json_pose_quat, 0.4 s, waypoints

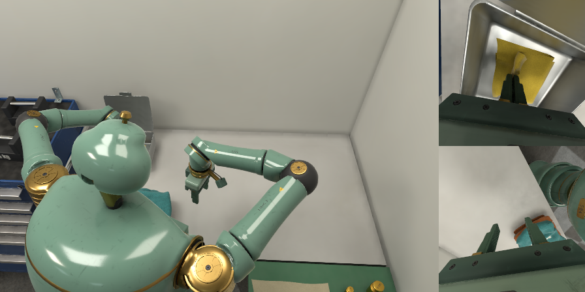R 355 -31 202, -2 5 -100, -100 -3 1, 55. L 481 435 33, 5 -8 -100, 55 -83 10, 3. Base. Camera -177 -402 1131, 59 33 -74, 48 -88 -1
{"right": {"position": [0.355, -0.031, 0.202], "rotation": [0.012, -0.718, 0.695, 0.022], "gripper": 0.055}, "left": {"position": [0.481, 0.435, 0.033], "rotation": [0.047, 0.957, 0.285, 0.013], "gripper": 0.003}, "base": [0.000, 0.000, 0.000]}

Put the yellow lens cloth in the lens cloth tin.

{"right": {"position": [0.355, -0.032, 0.202]}, "left": {"position": [0.482, 0.437, 0.032], "rotation": [0.047, 0.956, 0.290, 0.013], "gripper": 0.017}, "base": [0.000, 0.000, 0.001]}
